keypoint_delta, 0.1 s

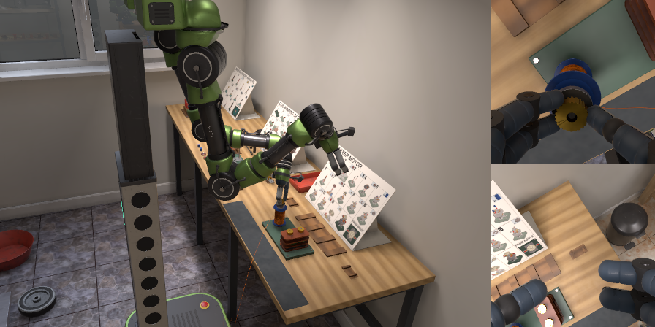R 328 621 1166, 50 87 2, -8 7 -99, 38, tips 0 -28 129, 12 27 131, -12 27 131. L 174 931 1448, 1 100 1, -31 1 -95, 18, tips 0 19 144, 12 -16 146, -12 -17 146. Base. Camera 1074, 1 47 88, 100 -3 0

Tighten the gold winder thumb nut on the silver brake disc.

R500500500500500504500500496t500500500i500500500m500500500 L501499500492500518501501479t500492498i500507498m500507498 B500500500
